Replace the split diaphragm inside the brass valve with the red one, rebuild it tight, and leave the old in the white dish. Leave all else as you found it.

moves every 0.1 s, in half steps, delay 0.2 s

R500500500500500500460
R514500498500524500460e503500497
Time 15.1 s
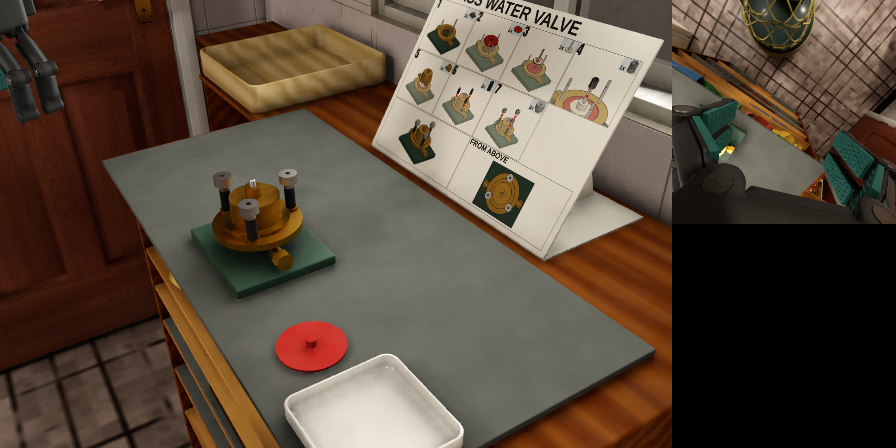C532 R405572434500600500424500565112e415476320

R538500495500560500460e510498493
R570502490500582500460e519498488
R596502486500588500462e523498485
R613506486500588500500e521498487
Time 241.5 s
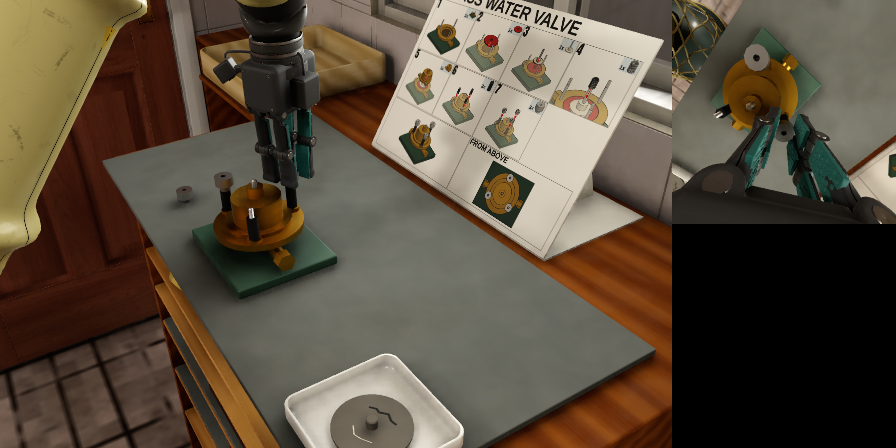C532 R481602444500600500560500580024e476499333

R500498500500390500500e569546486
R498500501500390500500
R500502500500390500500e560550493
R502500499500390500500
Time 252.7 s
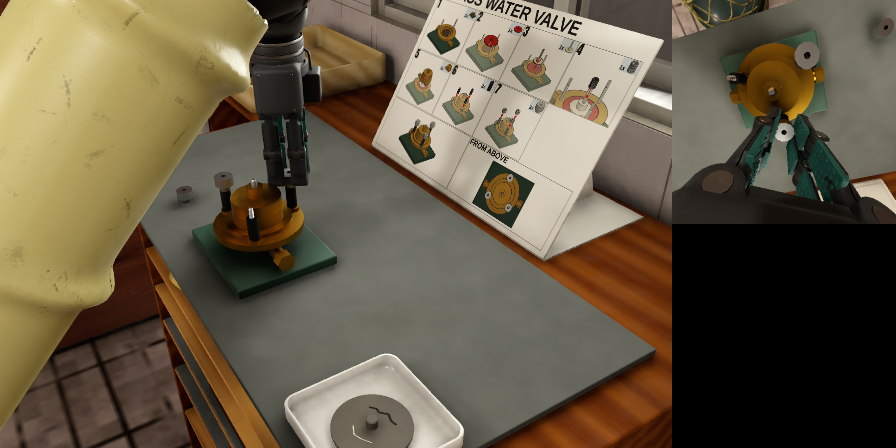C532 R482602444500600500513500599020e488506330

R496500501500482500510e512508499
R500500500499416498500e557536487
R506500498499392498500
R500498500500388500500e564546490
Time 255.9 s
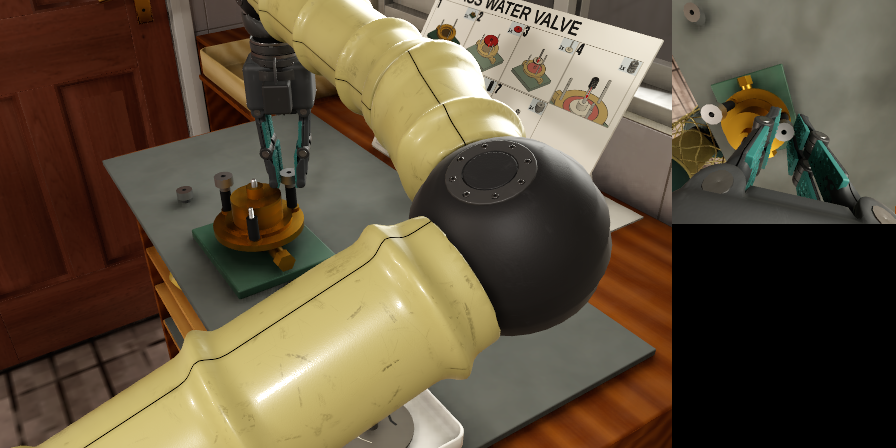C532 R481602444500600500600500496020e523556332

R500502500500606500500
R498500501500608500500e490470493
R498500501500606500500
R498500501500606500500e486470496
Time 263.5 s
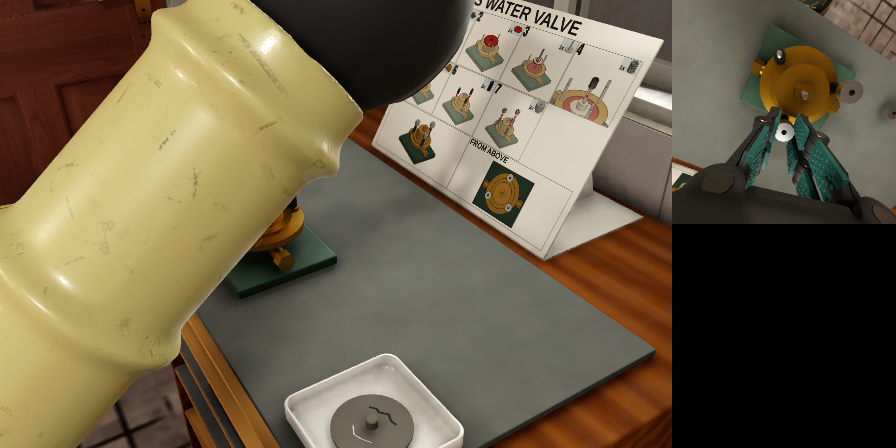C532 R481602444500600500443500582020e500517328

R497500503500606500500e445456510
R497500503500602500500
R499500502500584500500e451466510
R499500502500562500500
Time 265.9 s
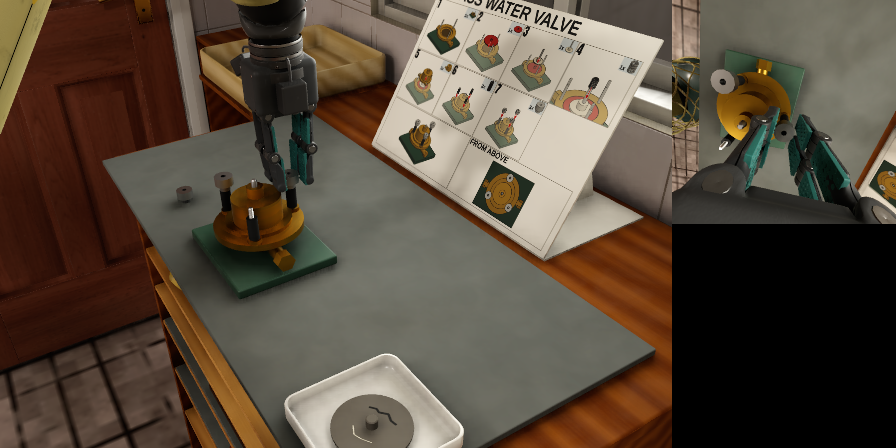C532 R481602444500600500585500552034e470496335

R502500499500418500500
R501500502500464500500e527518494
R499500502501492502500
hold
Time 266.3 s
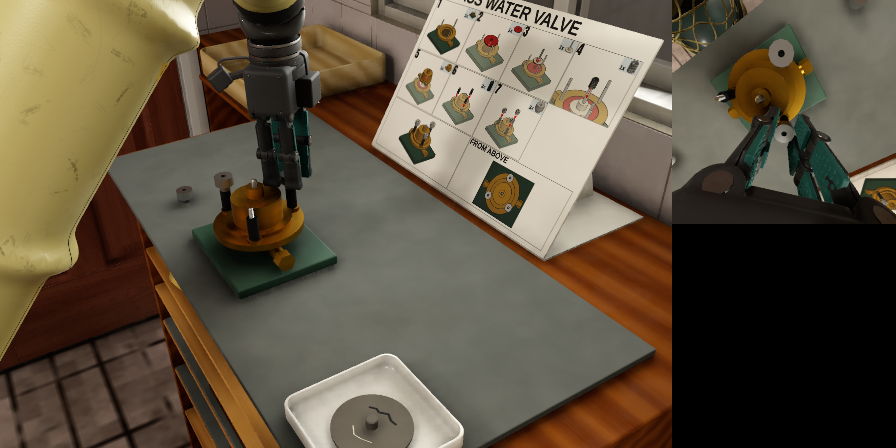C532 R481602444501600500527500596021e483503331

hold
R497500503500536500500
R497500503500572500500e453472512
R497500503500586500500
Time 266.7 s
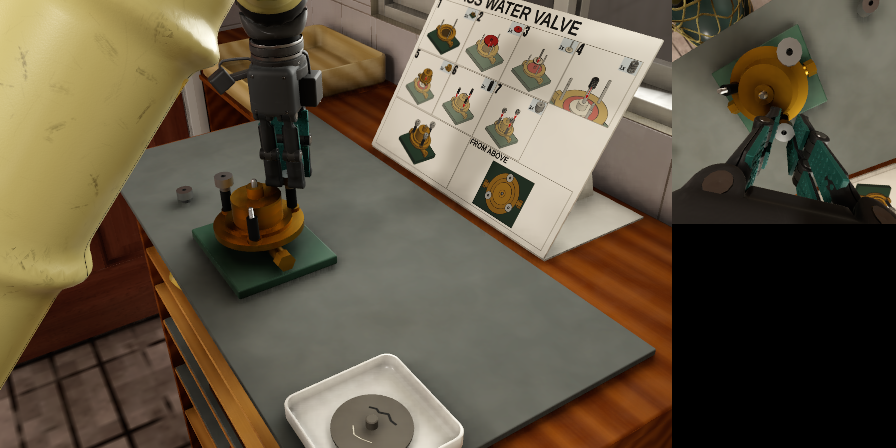C532 R482602444500600500523500597020e486505330

R499500502500584500500
R499500502500556500500
R496500501500524500500
Re498498499
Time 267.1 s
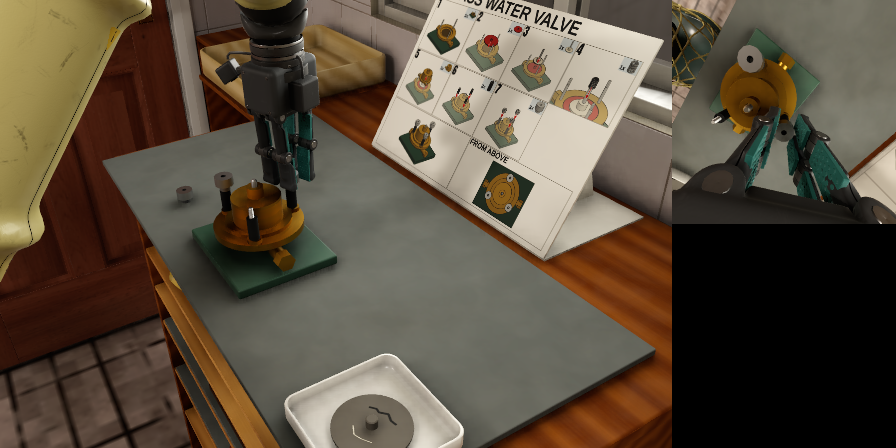C532 R482602444500600500569500573022e475499333

hold
hold
R497500503500506500514
R497500503500506500509
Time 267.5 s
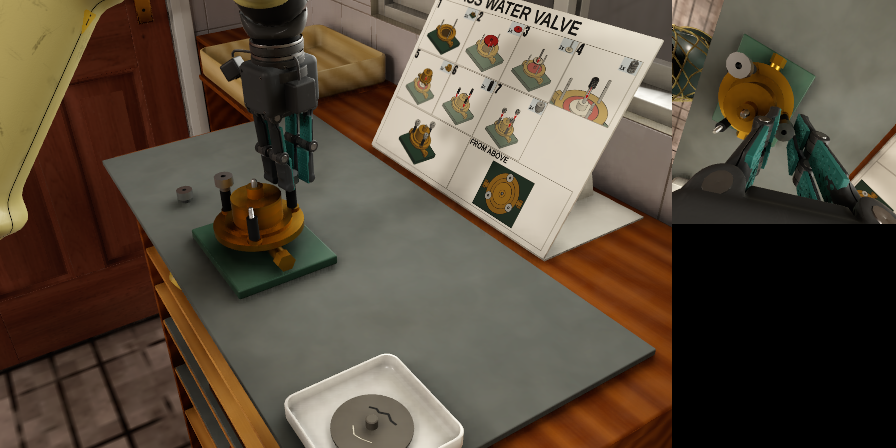C532 R482602444500600500575500566021e473498334

hold
hold
hold
hold
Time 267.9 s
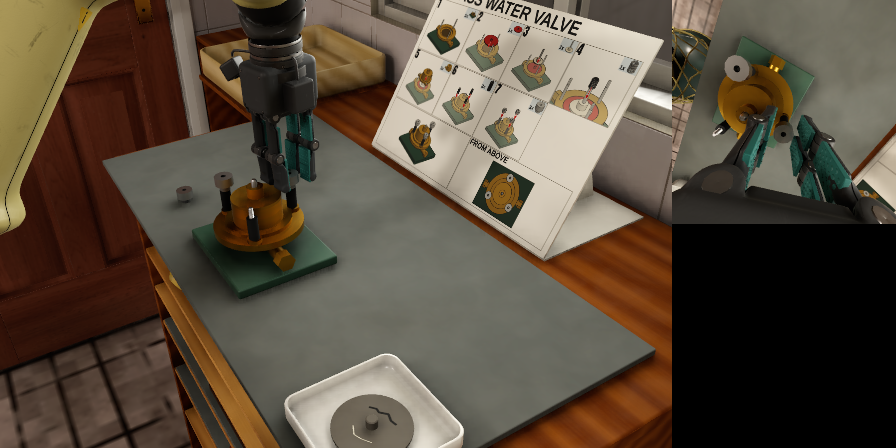C532 R481603444500600499576500565030e473498334

hold
R500478500
R496462501500492500500
R473464514500456500500e517508495
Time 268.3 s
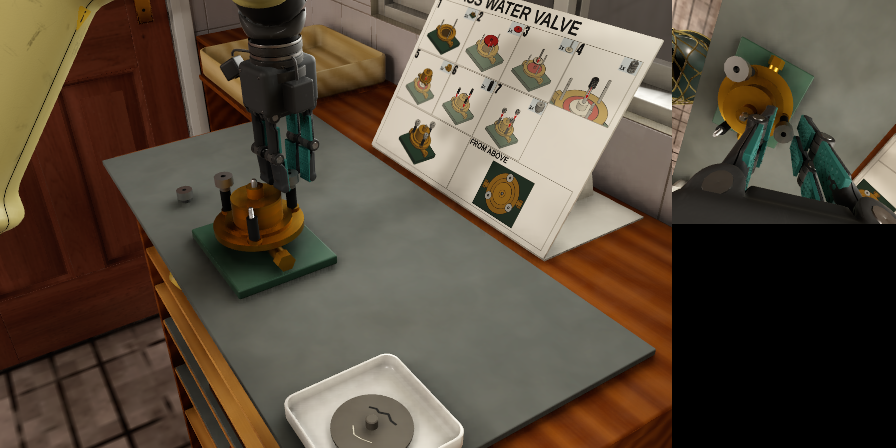C532 R481603444500600500576500564030e473498334

R449480532500416500505e535528513
R433498549500398500500e535538534
R420508555500394500497e527544548
R414516555500394500500e521548558
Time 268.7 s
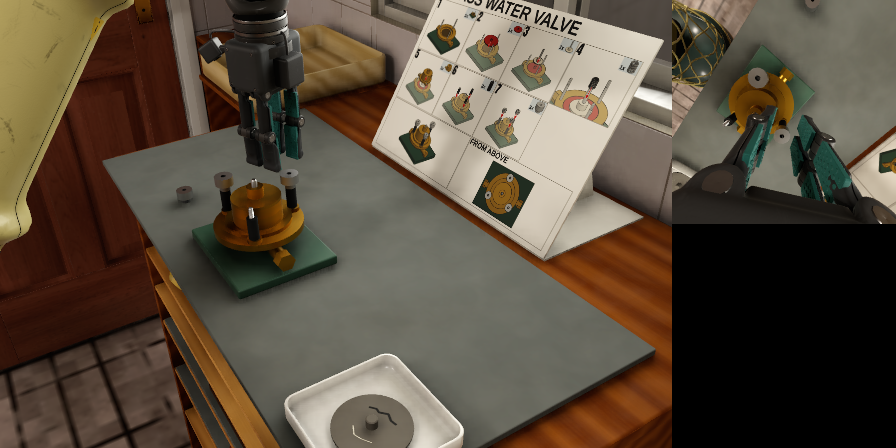C532 R476596447500600500552500585035e476499334

R418522553500394500500e520552561
R422530554500394500500e517554564
R423538552500394500500e512558567
R425544549501394502500e511562566
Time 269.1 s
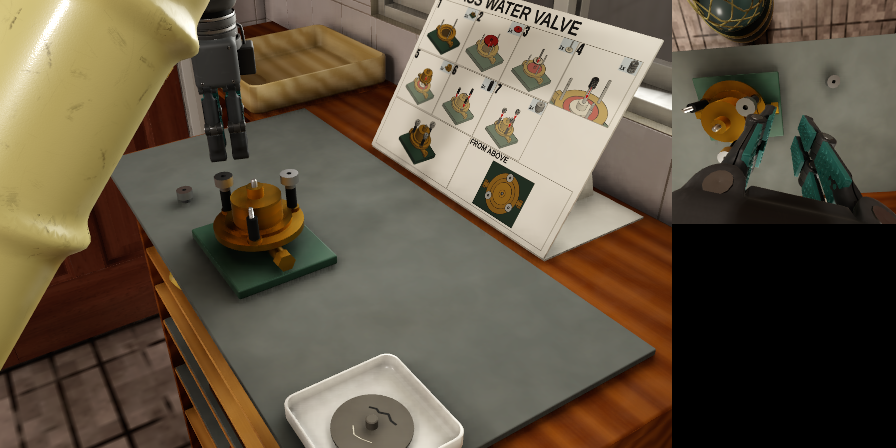C532 R459599459501600500475500597032e480509346

R433550543501394502500e512566563
R451552533500394500500e517566551
R467550522502396499500e524564539
R481542512502396501500e531560526
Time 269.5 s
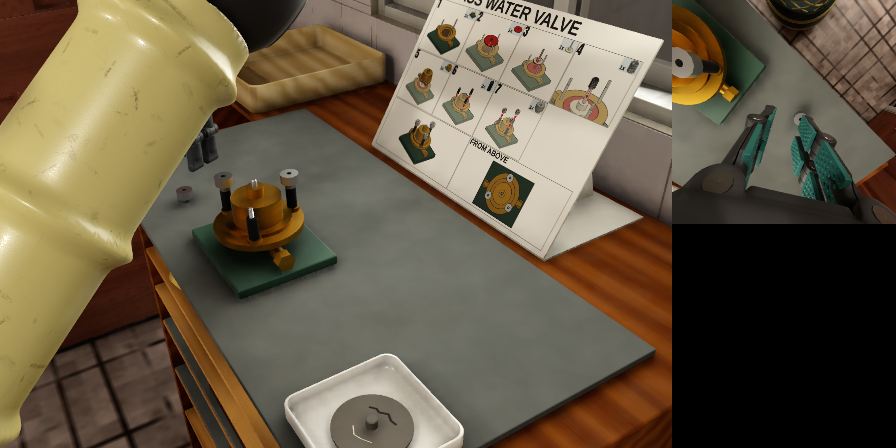C532 R443608470500600499413500549032e483523360

R491534505501402502500e530552518
R498520501500438500500e519532509
R498508501
hold
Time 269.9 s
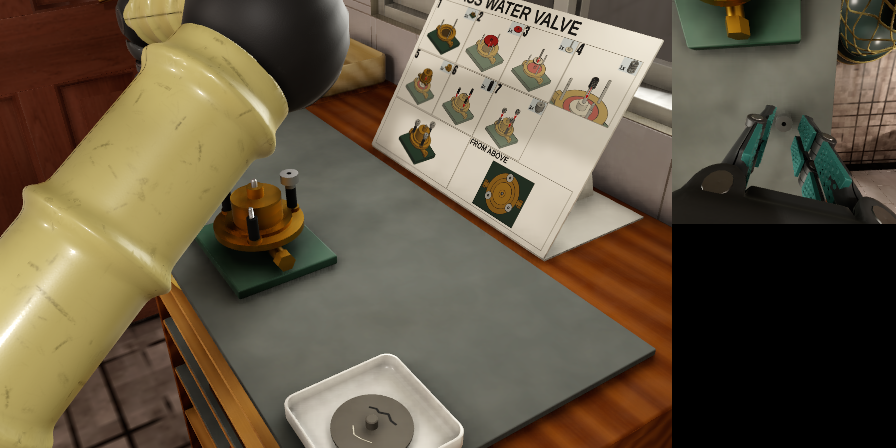C532 R438617473500600500403500474032e488535367

R500500500500500500500
R502500499
hold
hold
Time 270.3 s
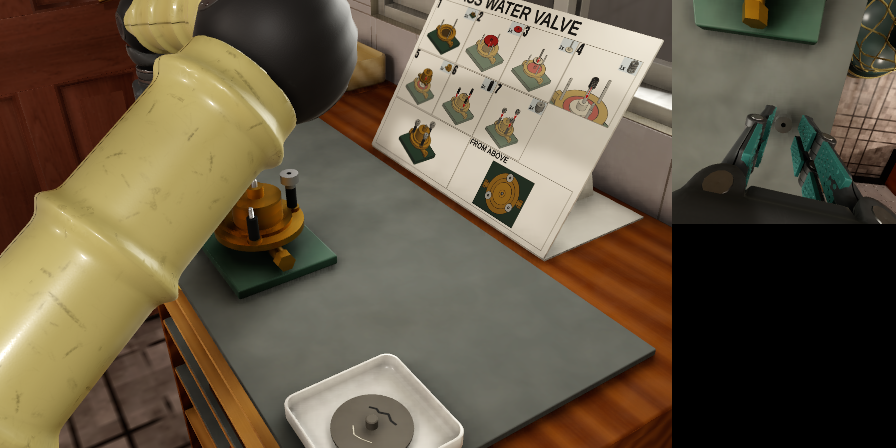C532 R438618473500600500406500465032e489537367

hold
hold
R498514501
R498528499
R499528498
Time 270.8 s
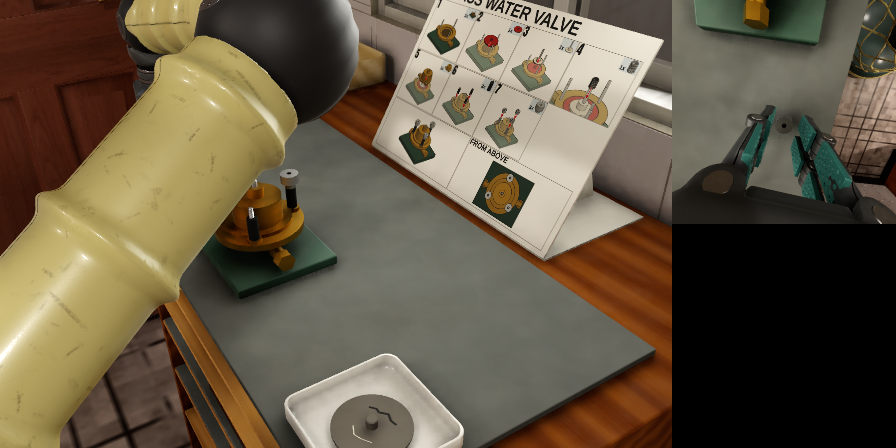C532 R438618473500600500406500465032e489537367

R500518500500500500468
R500508500
hold
hold
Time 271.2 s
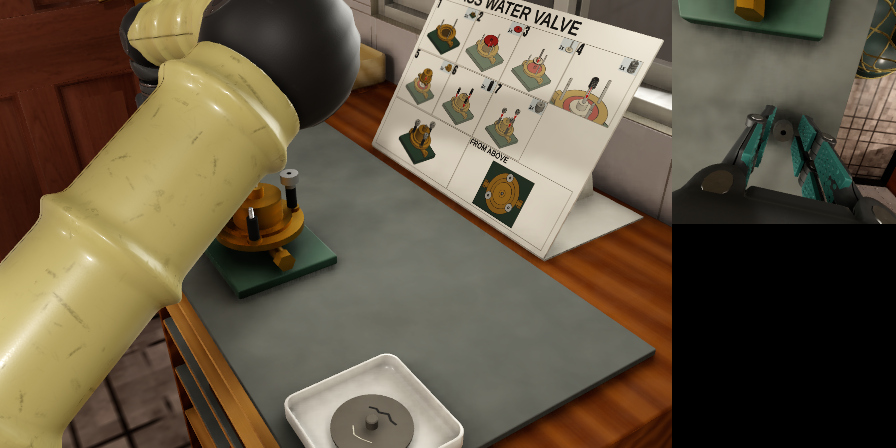C532 R438623473500600500406500465032e489538368

hold
hold
R500488500
R500478500e503496495
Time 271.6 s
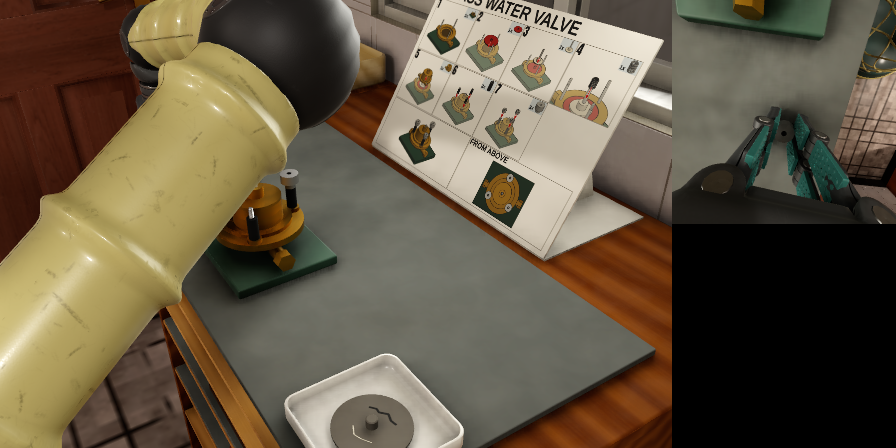C532 R438624473500600500406500465020e489539368

R500466500e500492494
R500460500e498488492
R498454501
R501450496500492500500
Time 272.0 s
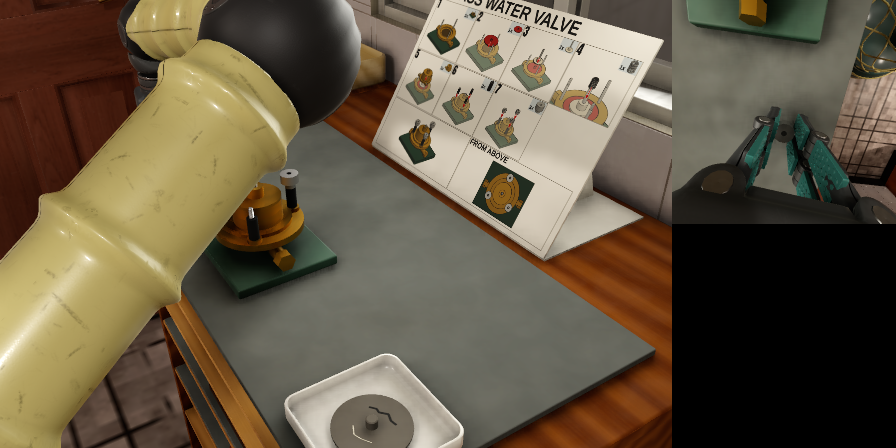C532 R438620473500600500406500465020e489537367

R511446480500456500500e518494476
R526444461500416500500e543508460
R543450441500398500500e563516444
R551456427500396500500e570518434
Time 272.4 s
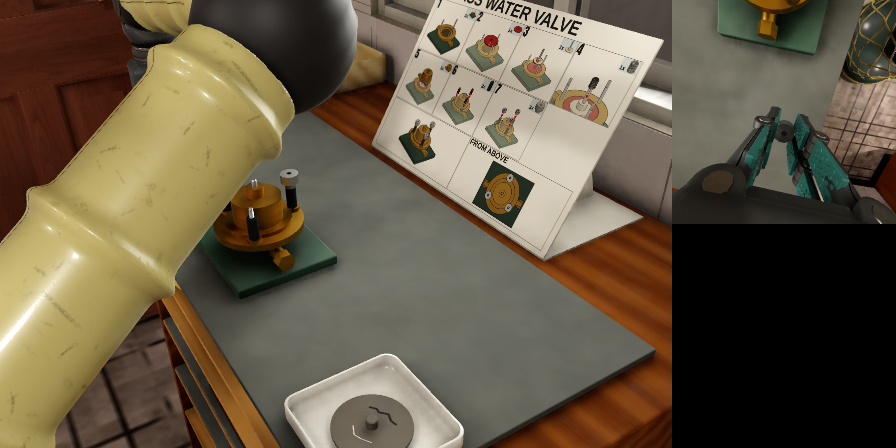C532 R439609472500600500412500452020e490534364

R553464420500394500500e571524429
R555470417498394499500e568528428
R557476417498396499500e565532429
R555480419498398499500e560536428
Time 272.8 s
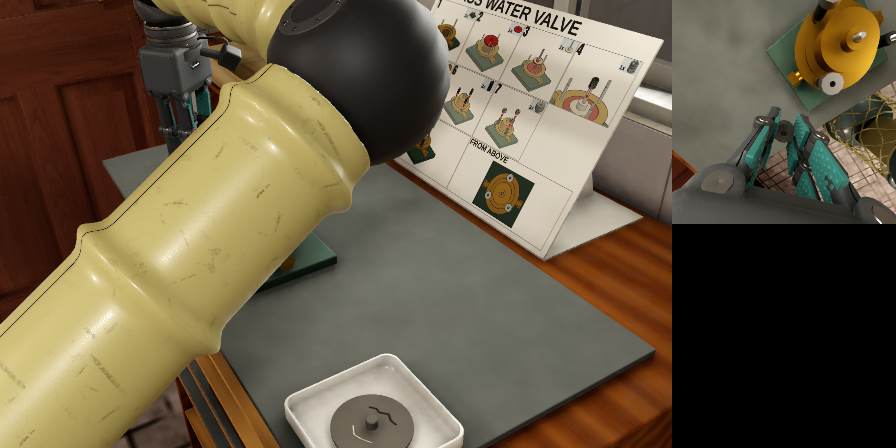C532 R449599457500600501471501404020e505538350

R551486425498398499500e554538434
R549492431498398499500e548540438
R543496439498400501500e541540446
R536500446498400501500e536542454
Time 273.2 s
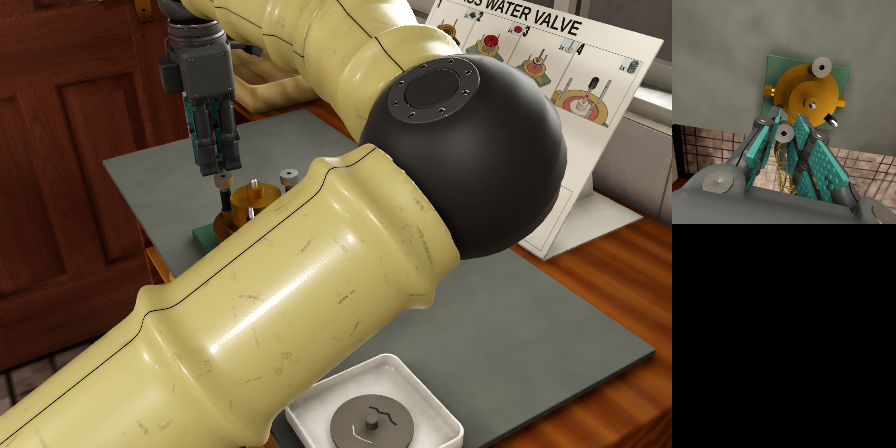C532 R461594439500600501547501412020e518546334

R529504456498398499500e530542466
R523512466499396498500e526542474
R513518480498426499500e517534487
R506518492498468501500
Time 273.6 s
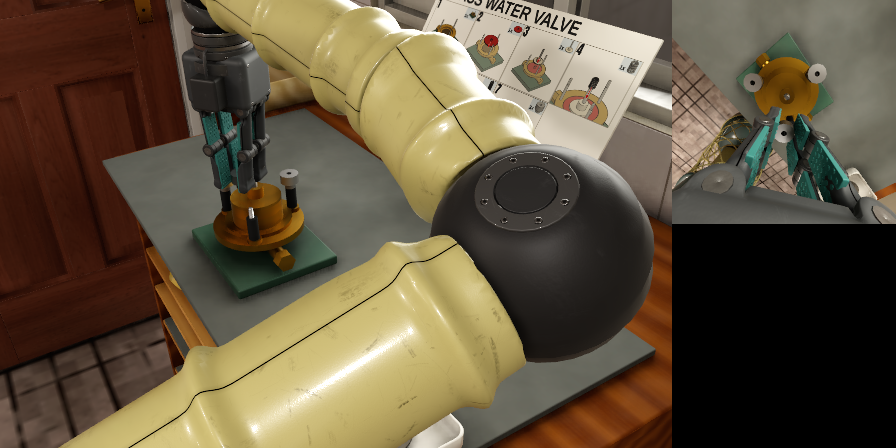C532 R469594428500600501595500468020e526555324

R498514501
R498508501
R498504499
hold
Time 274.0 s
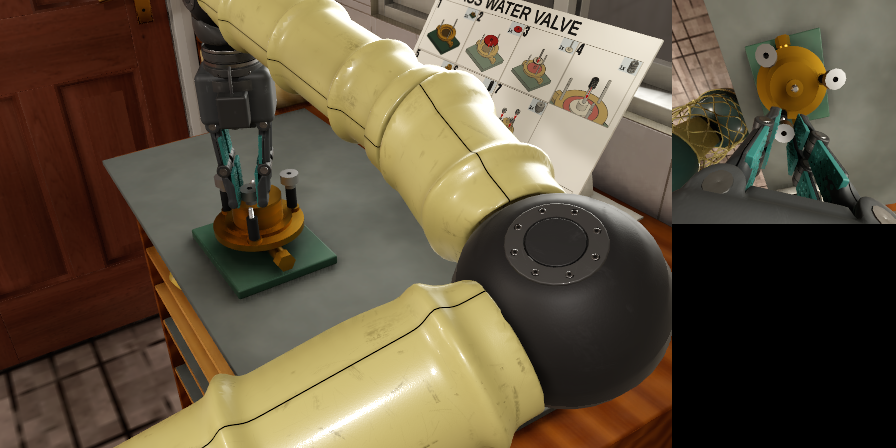C532 R471598425500600500600500501020e529560322

hold
hold
R500500500
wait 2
R499504502
R497508505
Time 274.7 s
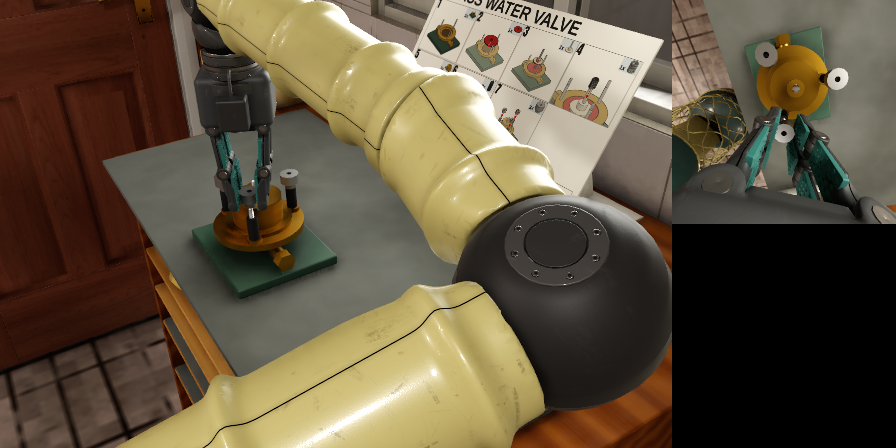C532 R471598425500600500600500501020e529560322

R497514505
R498518501
R500518500
R500510500
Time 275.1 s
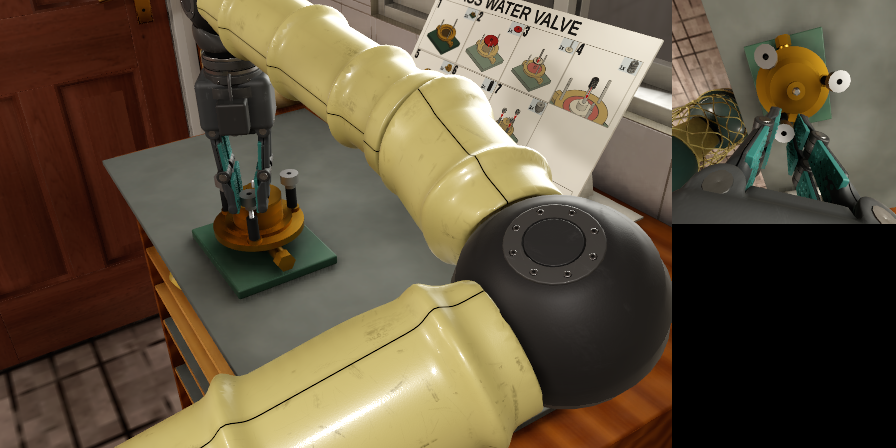C532 R470600425500600499600500501020e529560322

hold
R501506502
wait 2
R501504502500544500500e499492496
R501502502500588500500e496480493
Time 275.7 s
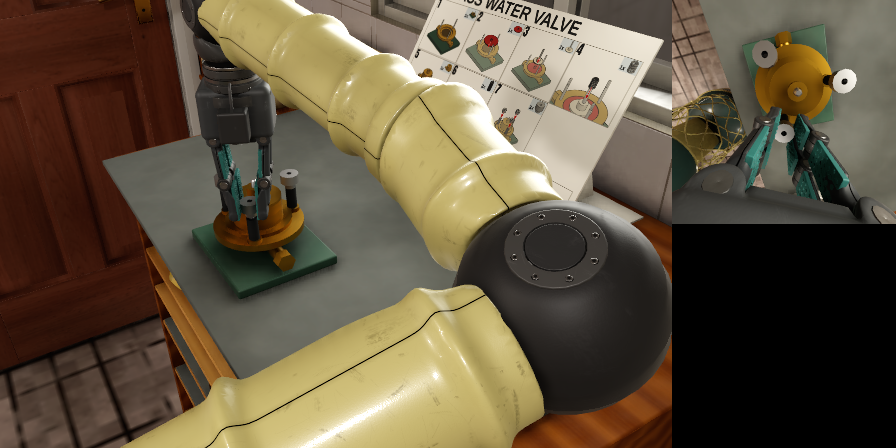C532 R470602425500600500600500501020e529561322

R501502502500606500500
R501502502500606500500e491468490
R501502502500606500500e491474492
R501502502500608500500
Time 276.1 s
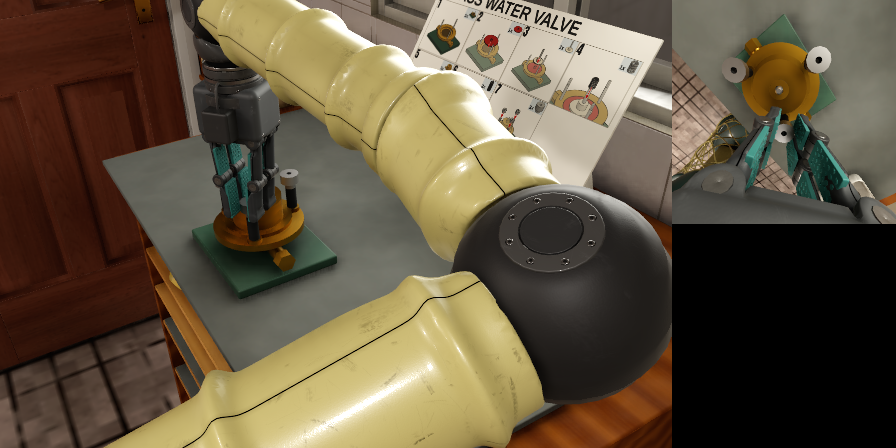C532 R470602425500600500588500452020e528557321

R501502502500608500500e490468493
R499502502500606500500
R499502502500606500500e488468493
R499502502500606500500
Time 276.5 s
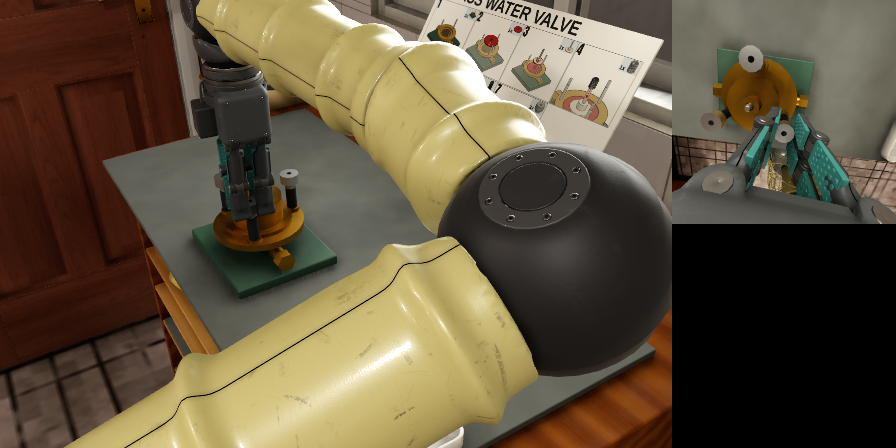C532 R470602425500600500526500404020e526550319

R501502502500606500500e483466492
R501502502500606500500
R501502502500606500500e481464493
R499502502500606500500
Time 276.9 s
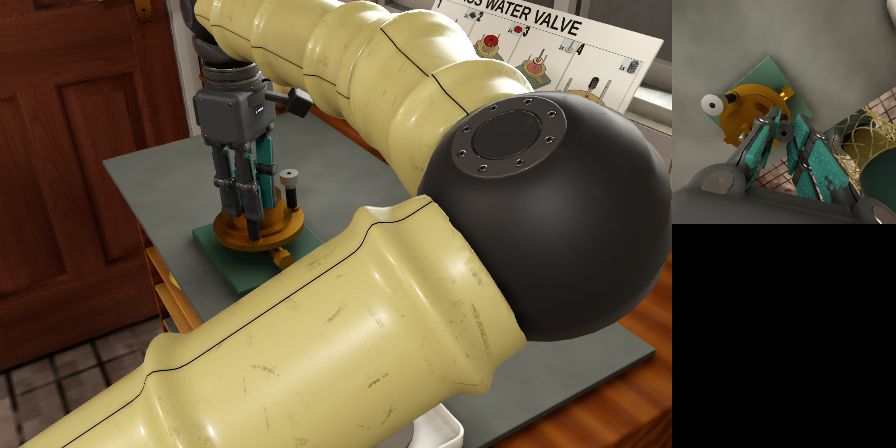C532 R470602425500600500450500413020e523543317

R499502502500608500500e478460496
R499502502500610500500
R499502502500610500500e474458495
R499500502500610500500
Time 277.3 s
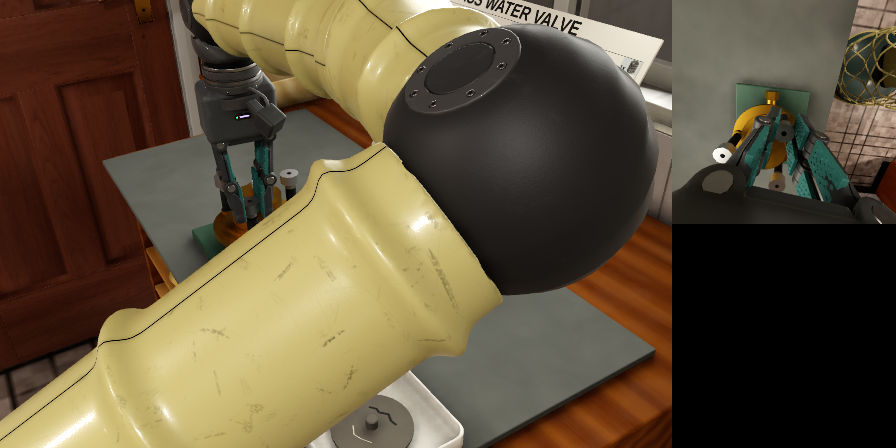C532 R470602425500600500403500476020e518534315

R499500502501610502500e468454497
R499500502500610500500e466454498
R499500502500610500500
R499500502501612502500e458450498
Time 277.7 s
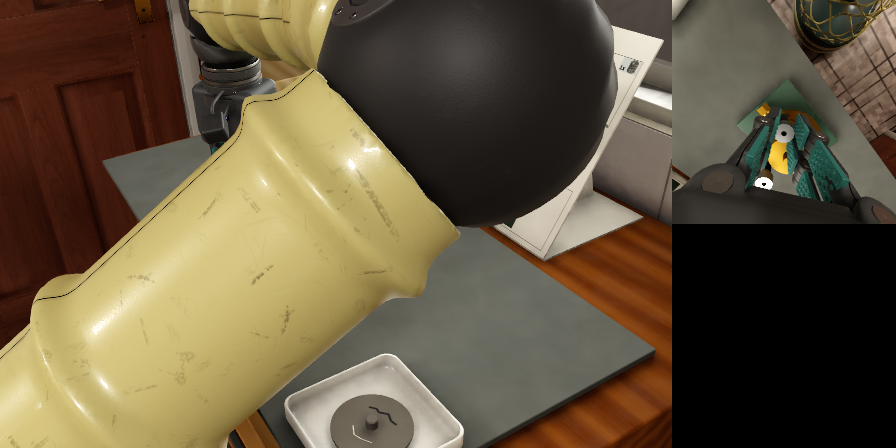C532 R470602425500600500417500555020e512524314

R499500502500612500500e456452500
R499500502500610500500
R499500502500610500500e444446502
R499500502500612500500
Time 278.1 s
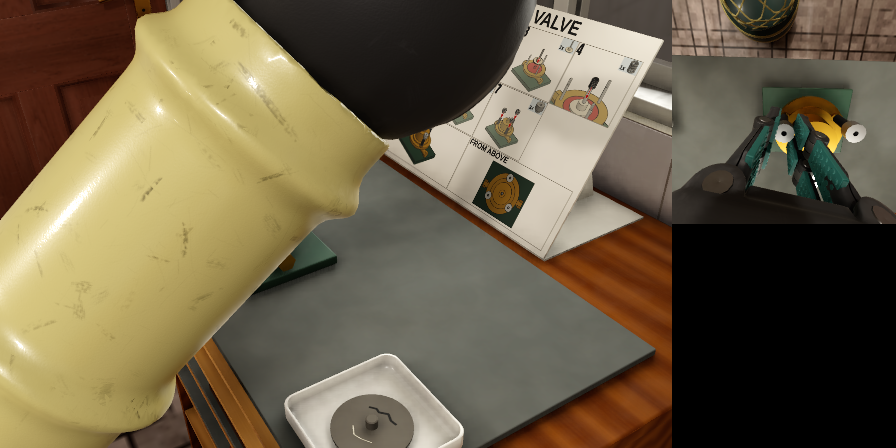C532 R471602425500600500485500599020e503514314

R499500502502576499514e457464502
R499500502501490498510
R501500502500420500500e547540497
R502500499500394500500e562556496
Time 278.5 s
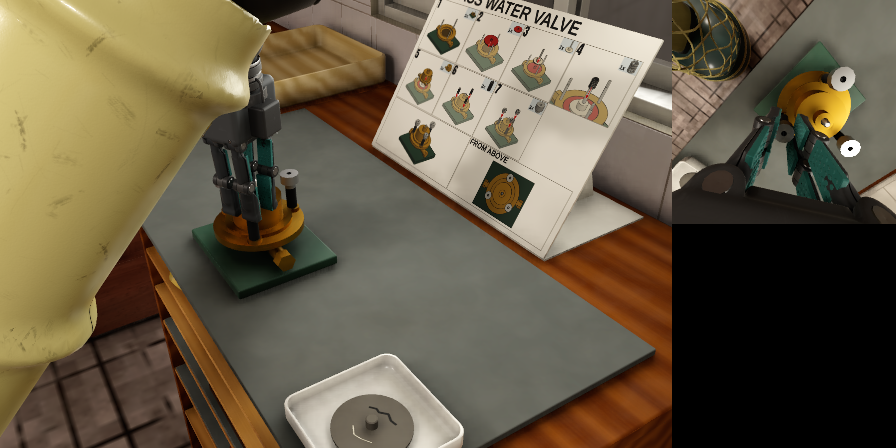C532 R470602425500600500555500583022e491503314

R500500500500390500500e558556500
R498498501500388500500e552554501
R500500500500388500500e547552503
R500502500499390498500e543552504
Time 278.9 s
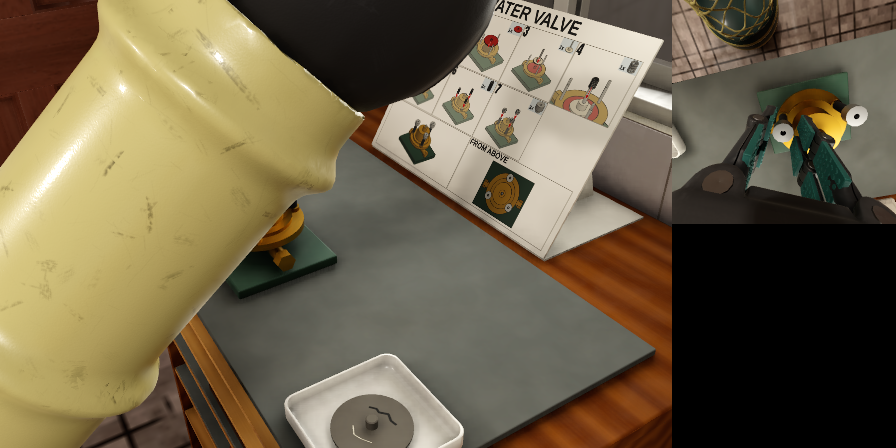C532 R470602425500600500489500599030e502513314

R500500500499390498500
R498500501500390500500e535550506
R498500501500390500500
R500502500500390500500e531548507
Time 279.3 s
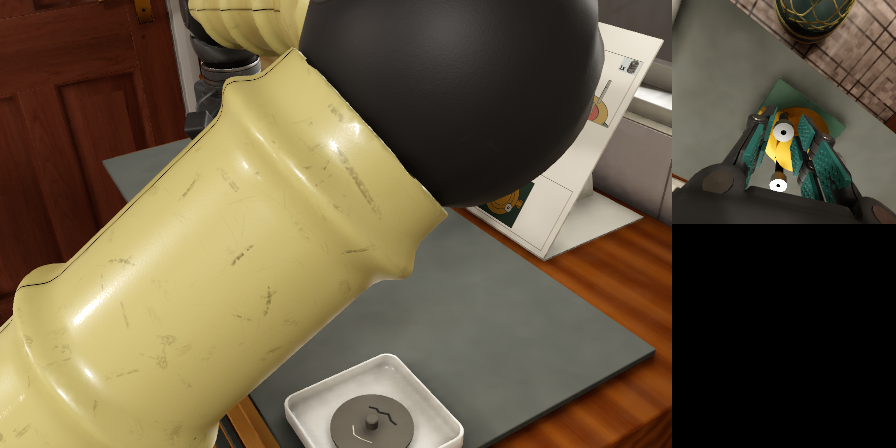C532 R471602425500600500419500558030e511524314

R500500500500390500500e529548508
R500500500499392498500e525544507
R500502500499394498500
R498502501500394500500e519540509
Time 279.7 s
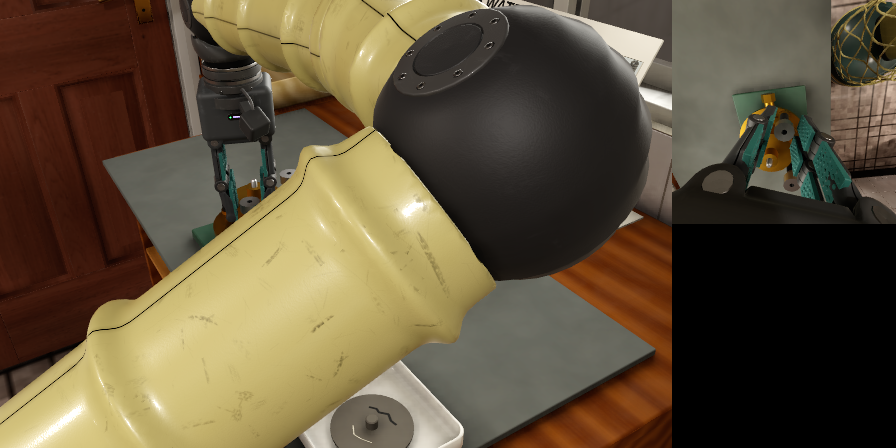C532 R471602426500600500402500479030e518534315

R498500501500394500500e519542509
R500500500500396500500
R500500500500396500500e515534508
R498500501499394498500e515538510
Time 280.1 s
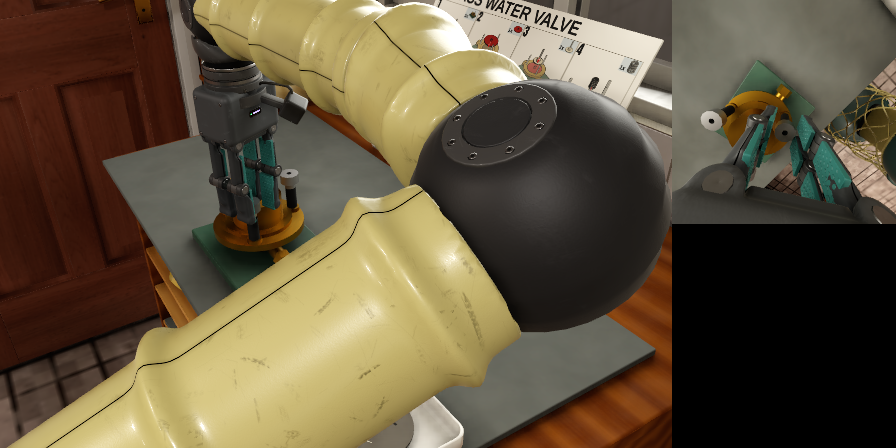C532 R470602426500600500447500415030e523543317

R500502500499394498500
R500500500500396500500e513534509
R498498499500396500500
R498502501500394500500e512536511
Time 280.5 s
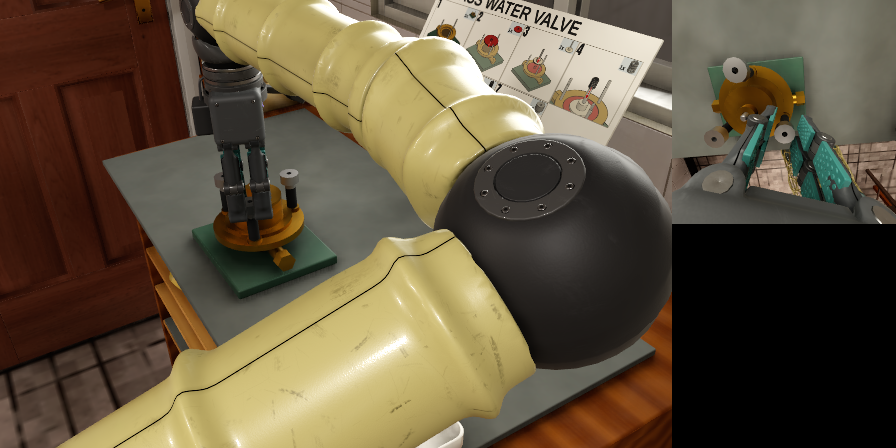C532 R471602426500600500523500403030e526550319

R500502500500394500500
R500502500500394500500e509534510
R500500500500396500481
R498500501500422500500e505524509
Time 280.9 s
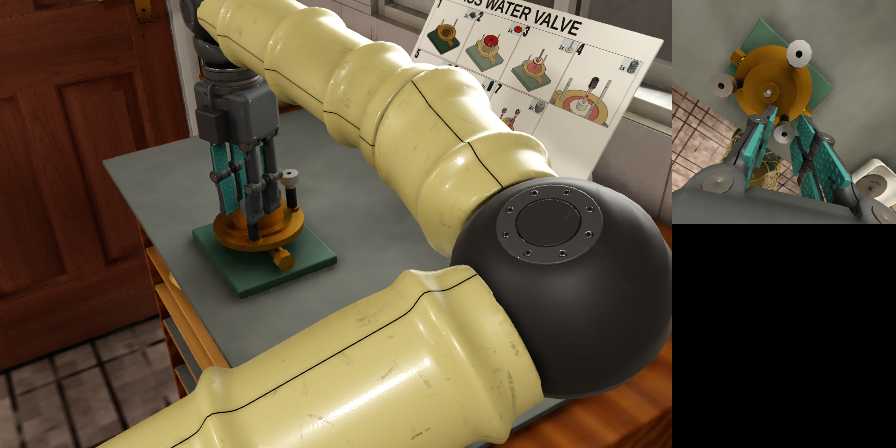C532 R471602426500600500585500448030e528557321

R498500501499462498500
hold
R501498502500500500500
hold
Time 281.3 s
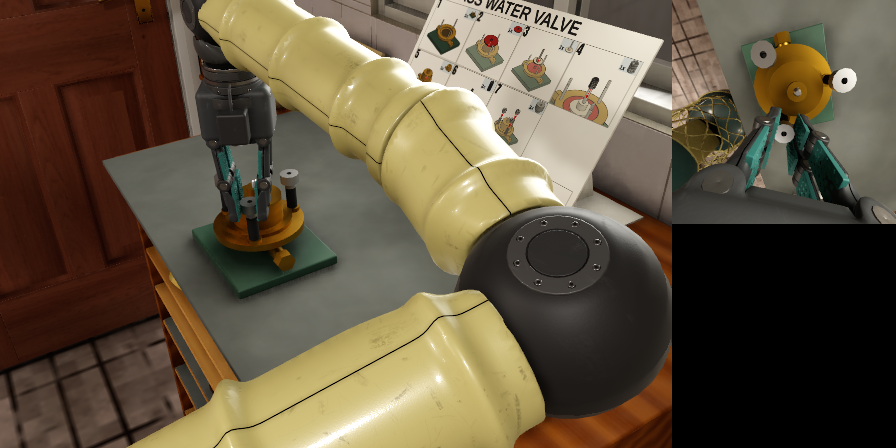C532 R470602425500600500600500501020e529562322

hold
R500498500500546500500e498488494
R498498501500590500500
R498498501500606500500e493470490
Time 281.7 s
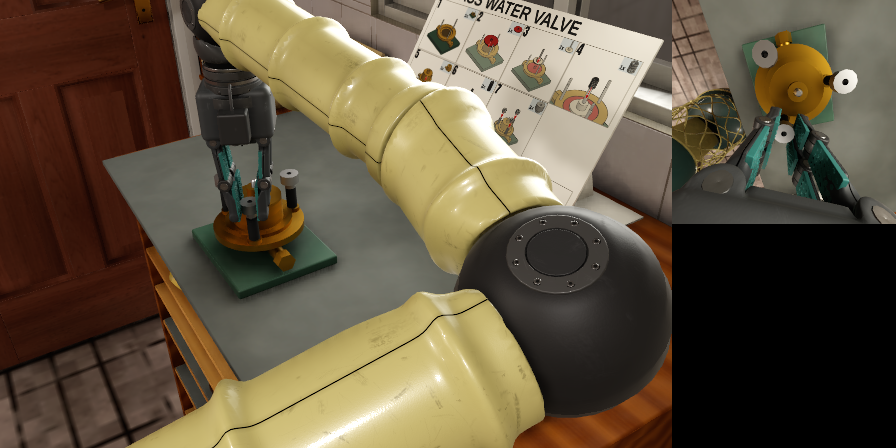C532 R470602425500600500600500501020e529562322

R498498501500606500500
R498498501500606500500e491470492
R498498501500606500500
R499498502500606500500e489468491
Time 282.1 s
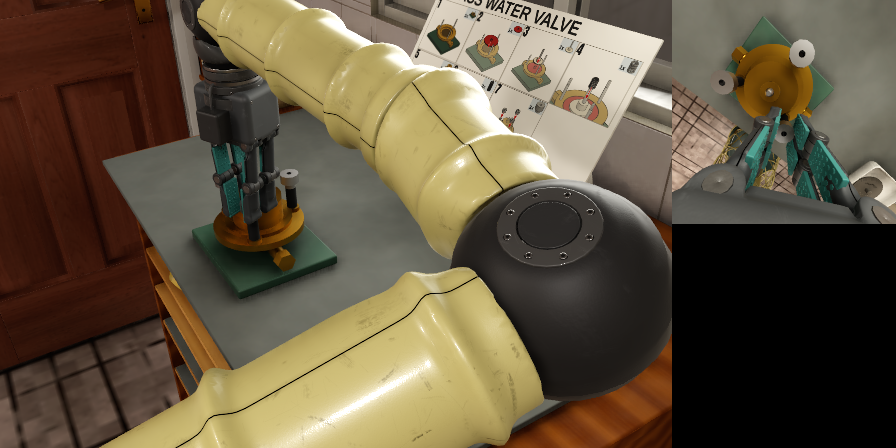C532 R470602425500600500576500435020e528556321

R499498502500606500500
R499498502500604500500e487466491
R499498502500604500500e487466491
R499498502500606500500e485466492
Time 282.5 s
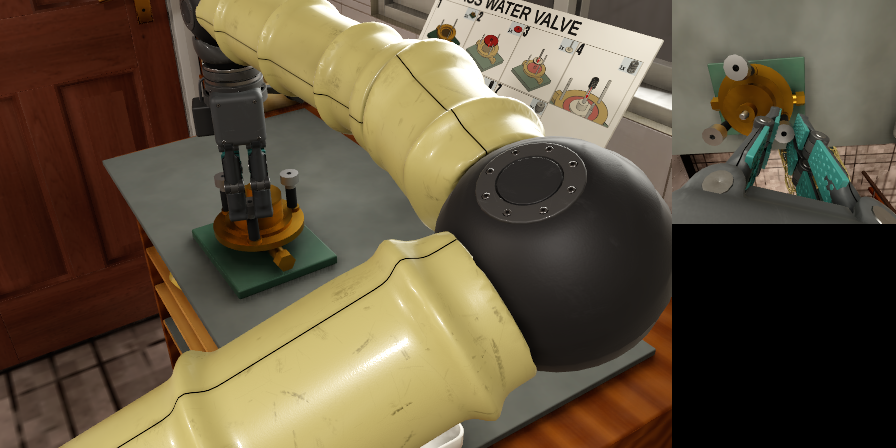C532 R470602425500600500507500400020e525549319

R499498502500606500500e484466494
R499498502500606500500
R499498502500606500500e481460491
R499498502500606500500
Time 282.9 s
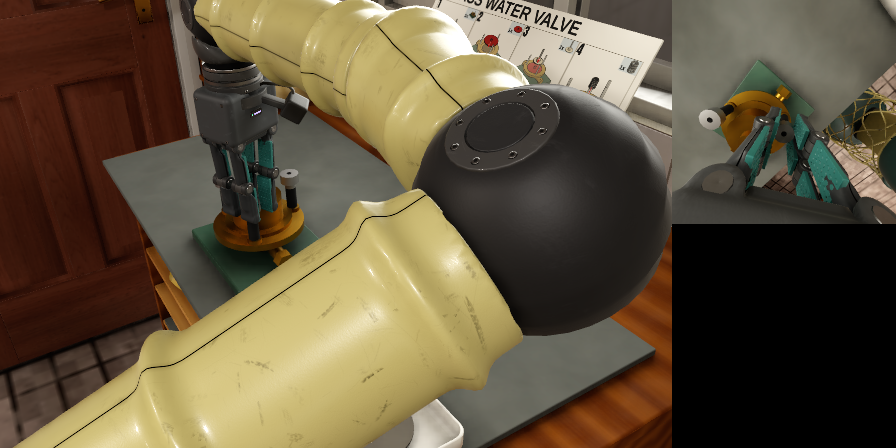C532 R470602425500600500434500425020e522542317

R499498502500608500500e477460494
R499498502500610500500
R499498502500610500500e471456494
R499498502500610500500e469456494
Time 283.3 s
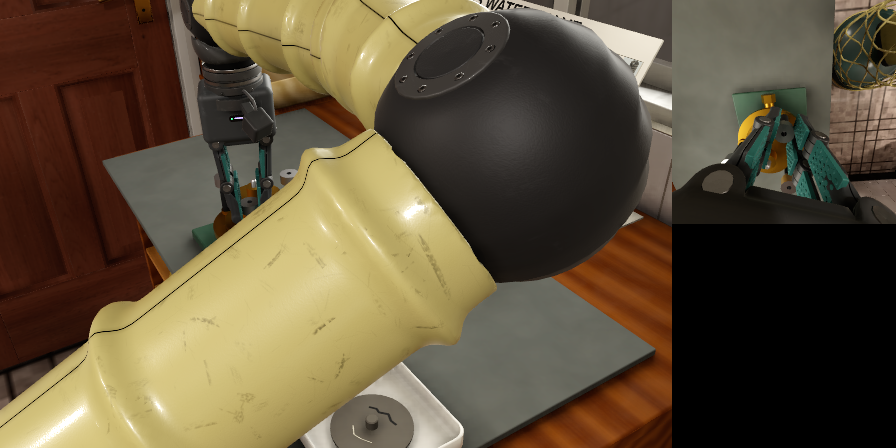C532 R470603425500600500400500496020e517533316

R499498502500612500500e465454496
R499498502500612500500
R499498502500610500500e460448497
R499498502500610500500e458450498
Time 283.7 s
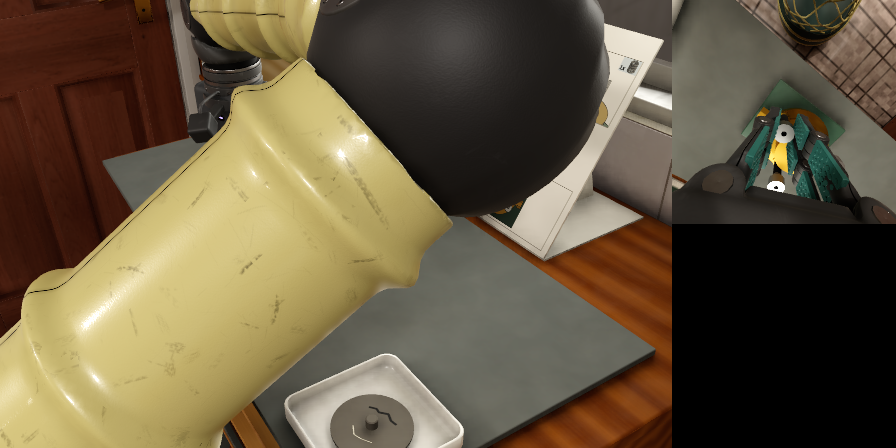C532 R471603425500600500430500571020e510523314

R499498502500612500500e452448500
R499498502500610500500e444446502
R497498503500610500500e440446503
R499498502500576500515
